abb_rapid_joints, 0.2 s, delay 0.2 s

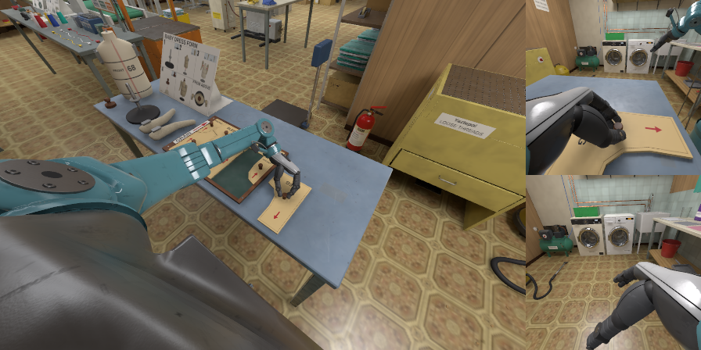R joints -23 0 -18 144 120 97 -58, 294 -312 89, 64 -18 -75, -33 -94 -6, 96, tips 15 -12 123, 21 106 124, 4 106 125. L joints 48 31 -37 54 97 -89 -45, 459 210 27, -56 -30 -77, -47 88 0, 12, tips 15 -32 125, 21 -60 126, 4 -57 125. Torso joints 314. Base. Head 38 50. Camera 126 47 565, 50 39 -77, 61 -79 0
T_ROB_R: MoveAbsJ [-22.9,0.4,-18.3,144.2,120.5,97.4,-58.2], vmax, fine, tool0;
T_ROB_R: g_MoveTo 96.0;
T_ROB_R: Set_thumb [15.0,-12.0,123.1];
T_ROB_R: Set_index [21.2,105.6,124.3];
T_ROB_R: Set_middle [4.0,106.3,125.3];
T_ROB_L: MoveAbsJ [48.1,30.7,-37.2,54.2,97.0,-89.1,-45.4], vmax, fine, tool0;
T_ROB_L: g_MoveTo 11.6;
T_ROB_L: Set_thumb [15.3,-32.1,124.9];
T_ROB_L: Set_index [20.8,-60.2,126.2];
T_ROB_L: Set_middle [4.1,-57.2,125.1];
Set_torso [314.1];
Set_base [0.0,0.0,0.0];
Set_head [37.7,50.4];

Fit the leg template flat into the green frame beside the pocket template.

T_ROB_L: MoveAbsJ [48.0,31.3,-37.0,55.9,97.1,-89.4,-44.1], vmax, fine, tool0;
T_ROB_L: g_MoveTo 0.0;
T_ROB_L: Set_thumb [15.3,-40.6,123.0];
T_ROB_L: Set_index [21.0,-53.1,124.1];
T_ROB_L: Set_middle [4.1,-56.7,124.8];
Set_base [0.0,0.1,0.0];
